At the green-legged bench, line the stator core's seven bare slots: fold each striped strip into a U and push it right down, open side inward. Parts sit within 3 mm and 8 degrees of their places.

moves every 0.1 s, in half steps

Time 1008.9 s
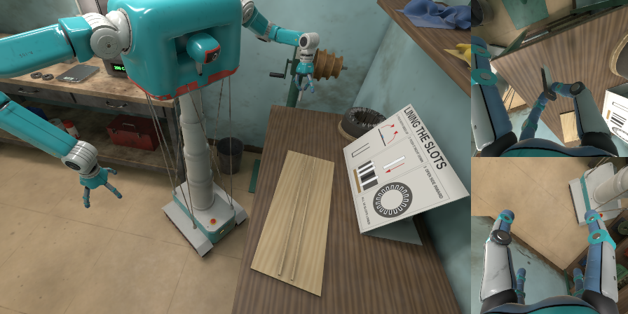C545 R384674374485597518593520469126t500427623i572500623m500572623r428500623e348564372 L589643514504597478597501523008t500513623i598500607m500491623r403500607e541598583

L517510483493520496500t500499500m500502499
L510506491497514497500t500499501m500501500
L503500497t500500501
L500496500500500500500t500501501
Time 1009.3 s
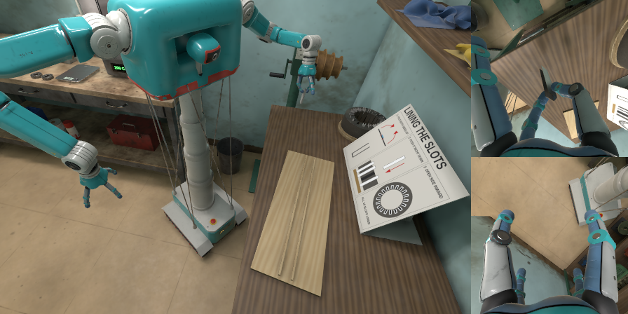C545 R384674374485597518593521469126t500427623i572500623m500572623r428500623e348564372 L591644512504597475599500515008t500513624i598500607m500491623r403500607e543598582

Lt500501500
Lt500502500
hold
Lt500499499
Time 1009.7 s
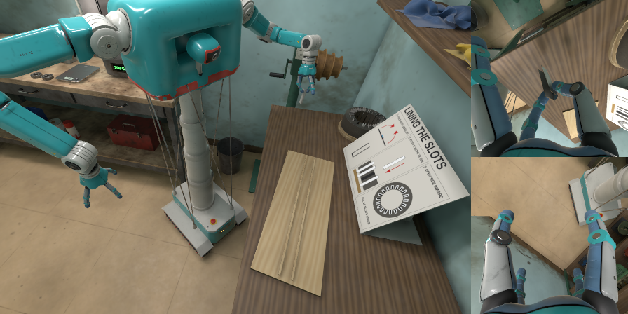C545 R384674374485597518593521469126t500427623i572500623m500572623r428500623e348564372 L591644512504597475599500515010t500515624i598500607m500492623r403500607e543599582

hold
Lt500497500
Lt500499500
hold
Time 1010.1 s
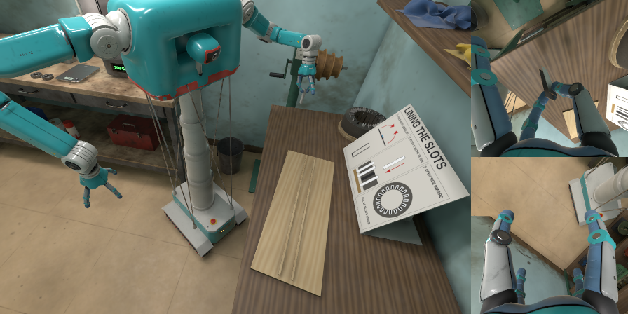C545 R384674374485597518593521469126t500427623i572500623m500572623r428500623e348564372 L591644512504597475599500515008t500513624i598500607m500492623r403500607e543599582

Lt500497500m500499500
Lt500498500
Lt500497499
Lm500501500
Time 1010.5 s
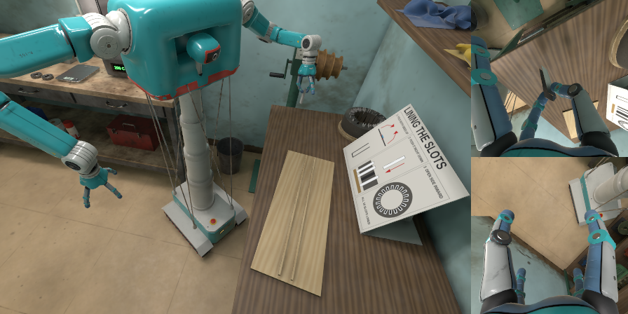C545 R384674374485597518593521469126t500427623i572500623m500572623r428500623e348564372 L591644512504597475599500515008t500511624i598500607m500490624r403500607e543599582

Lt500500499m500502499
hold
Lt500501500m500503499
hold
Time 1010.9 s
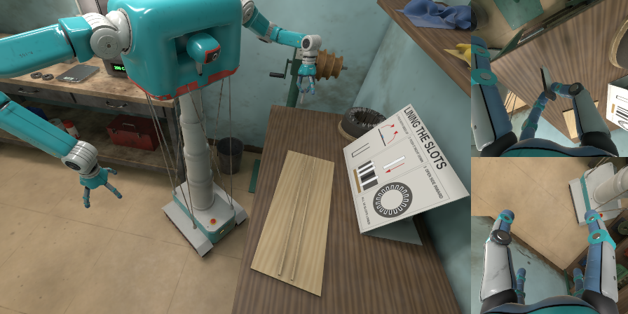C545 R384674374485597518593521469126t500427623i572500623m500572623r428500623e348564372 L591644512504597475599500515008t500512623i598500607m500491623r403500607e543599582

hold
hold
Lt500498499m500501499
Lm500499500
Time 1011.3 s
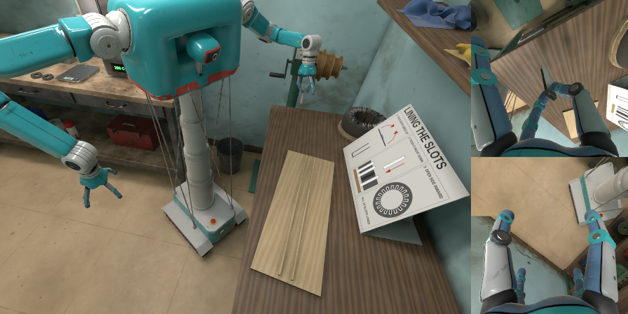C545 R384674374485597518593521469126t500427623i572500623m500572623r428500623e348564372 L591644512504597475599500515007t500512623i598500607m500492623r403500607e543599582

Lt500497499 B500500496
B500500485
Lt500499500 B500500469
R497498503 L498498499m500501500 B500500455
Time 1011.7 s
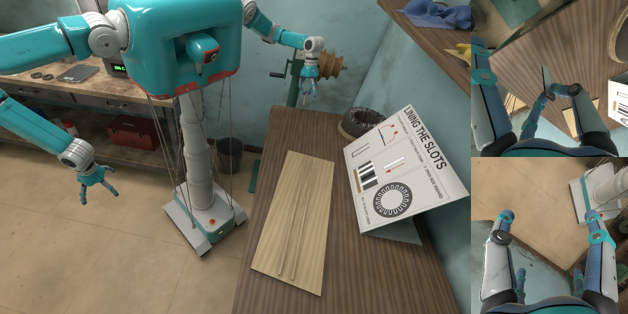C545 R380674377485597519592521466126t500427623i572500623m500572623r428500623e344564376 L592644507503597475599500512007t500510623i598500607m500491624r403500607e547599578

Lt500501501m500502499 B500499443
Lt500502501 B500499434
L501498498m500503499 B500498427
R499498502 Lt500502500m500502499 B500497423
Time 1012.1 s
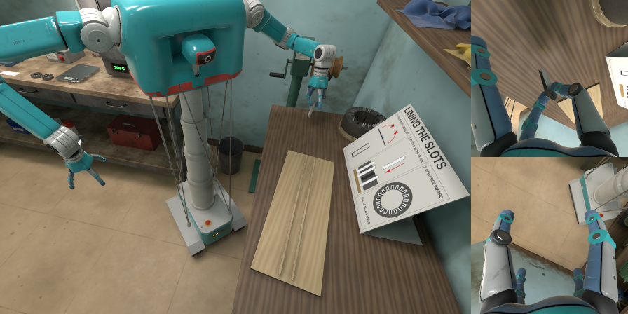C545 R362674394489597521583521448126t500427623i572500623m500572623r428500623e329564397 L596644479498597475600500492007t500513624i598500607m500492623r403500607e564599560

R499498502 B500496423
B500495427
Lt500498499m500499500 B500494434
Lt500496499m500499501 B500493446
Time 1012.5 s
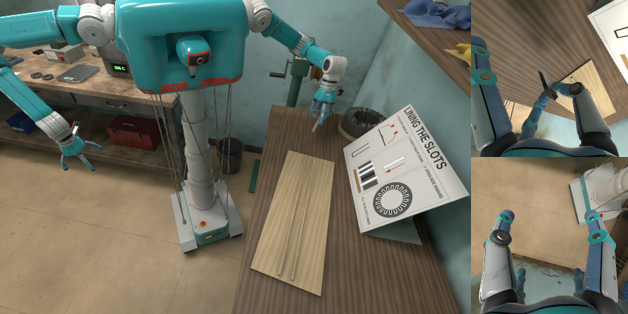C545 R348674414494597523571520433126t500427623i572500623m500572623r428500623e315564424 L594644450493597476596500472008t500513624i598500607m500492623r403500607e579599536

R501498498 B500493459
L499498502t500497499 B499492475
L500498503
R501498498 Lt500499499m500502499
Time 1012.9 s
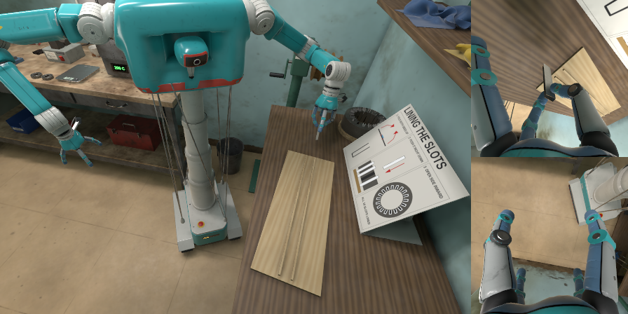C545 R345674419495597523567521429126t500427623i572500623m500572623r428500623e312564434 L593644441492597477594500466007t500511623i598500607m500491624r403500607e584599525

L501498506t500501500
hold
R500498500 Lt500502500
Lt500501500
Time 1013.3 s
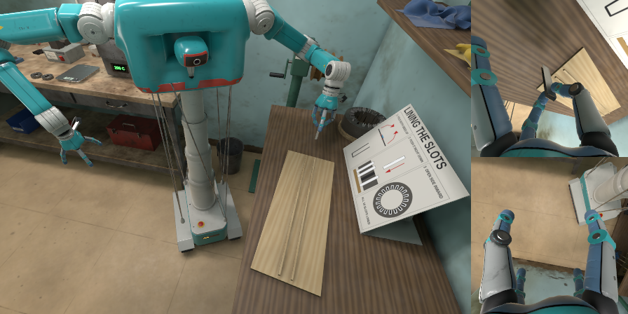C545 R345674419495597523567520429126t500427623i572500623m500572623r428500623e312564434 L593644442491597476594500466008t500513623i598500607m500491623r403500607e584599526

hold
Lt500499500
hold
Lt500499501
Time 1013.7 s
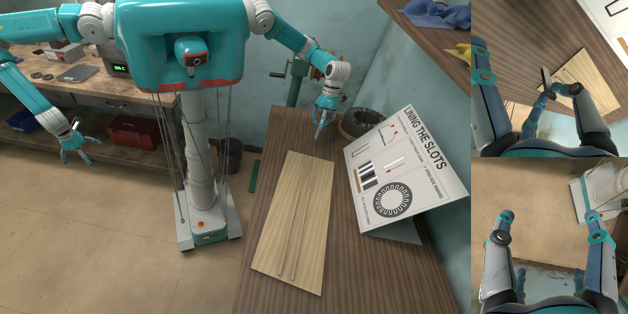C545 R345674420495597523567521429126t500427623i572500623m500572623r428500623e312564434 L593644442491597476594500466008t500513623i598500607m500492623r403500607e584599526

L502498501502502501500m500500499 B500500500
L510492503505508504500t500498500
L520488504505516507500t500498499m500499500
L526484509506520508500t500499499
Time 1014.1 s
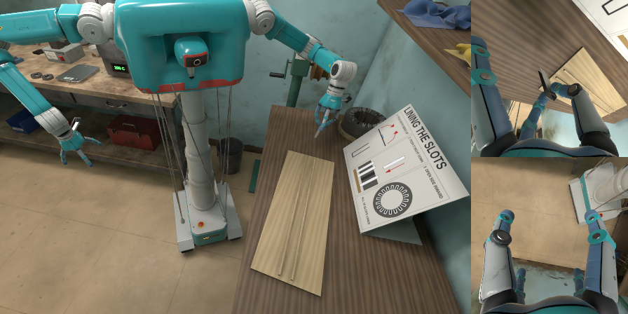C545 R345674419495597523567521429126t500427623i572500623m500572623r428500623e312564434 L596643442486597480591504459008t500511624i598500607m500491623r403500607e586597524

L530482514506520508500t500501500m500501500
L541480513505520509500
L549476512504520511500t500501500
L554470513501516508500t500499499
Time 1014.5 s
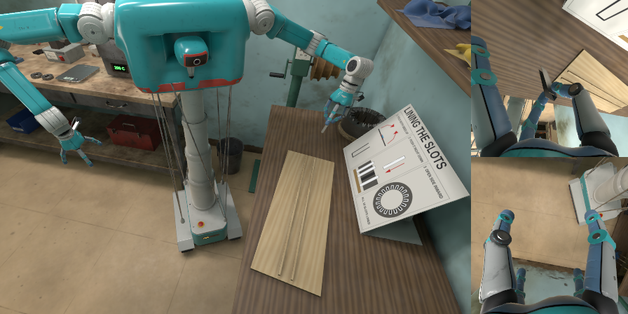C545 R345674420495597523567521429126t500427623i572500623m500572623r428500623e312564434 L603639445478596486584512447009t500513624i598500607m500491623r403500607e590592521

L558464515498510506500
L560462516494506508500
L559462513488504508500t500498499
L559464513486502507500
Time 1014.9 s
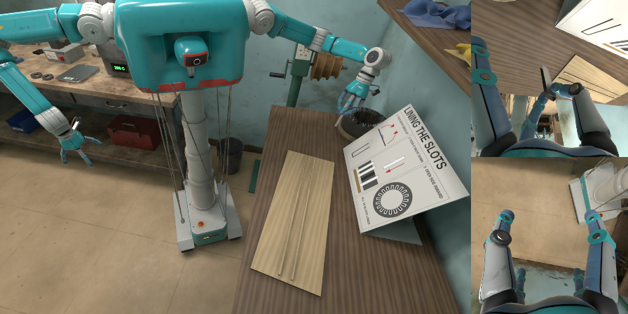C545 R345674420495597523567521429126t500427623i572500623m500572623r428500623e312564435 L617630448470594481580513442007t500512623i598500607m500491623r403500607e592587519

L561466514488502505500e509492486
L563472518489504507500t500499500
L566482521492506504500
L565492525496510499500t500500501
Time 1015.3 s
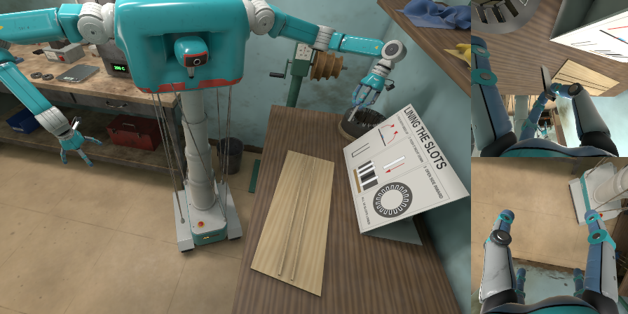C545 R345674420495597523567521428126t500427623i572500623m500572623r428500623e312564434 L629626452466591475578512438007t500511623i598500607m500491623r403500607e595584515

L563500531498512496500
L560506534499516494500
L559510536498520493500
L553514536499520492500t500502500
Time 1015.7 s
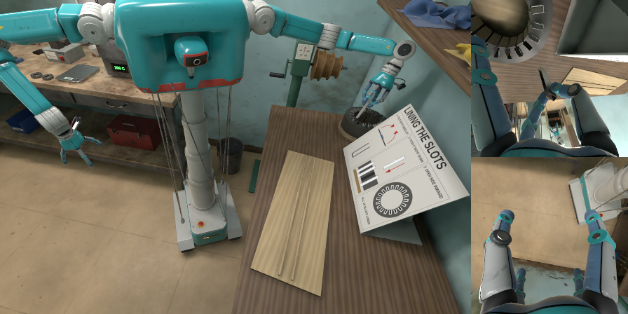C545 R345674420495597523567521428126t500427623i572500623m500572623r428500623e312564434 L643627460466591477569508428008t500512624i598500607m500491623r403500607e598580509

L546518536500518490500
L535516529502516491500
L523512522502512494500t500499499
L511506512501506496500t500498499
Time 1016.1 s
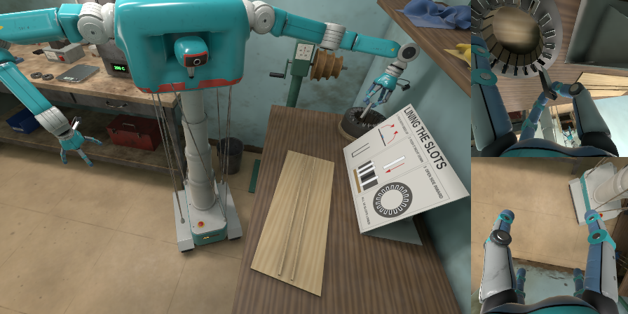C545 R345674420495597523567521429126t500427623i572500623m500572623r428500623e312564434 L650631465469593481562505422009t500513624i598500607m500491623r403500607e599578503

L505500504t500498499
Lt500497499m500501500
Lt500497499
hold
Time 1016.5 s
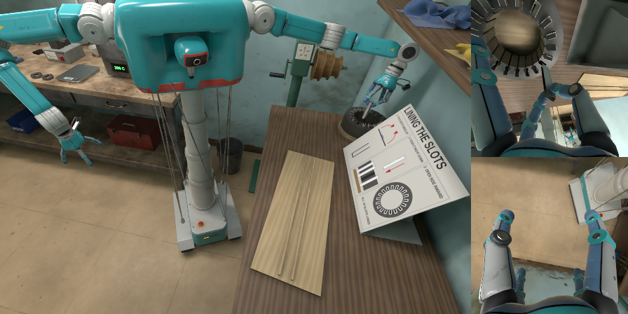C545 R345674420495597523567521429126t500427623i572500623m500572623r428500623e312564434 L650631465470594482562505421007t500511623i598500607m500491624r403500607e599578503

Lm500502499
hold
Lt500501500
Lm500502499
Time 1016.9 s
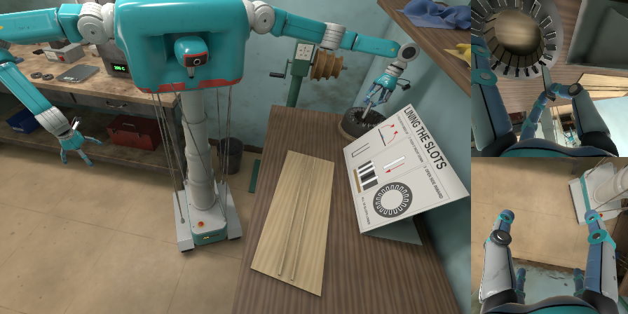C545 R345674420495597523567521429126t500427623i572500623m500572623r428500623e312564434 L650631465470594482562505421006t500511623i598500607m500491623r403500607e599578503

L499500502t500502501
L499508502499500504500
L497514500499498507500
L497518500500498510500t500499500
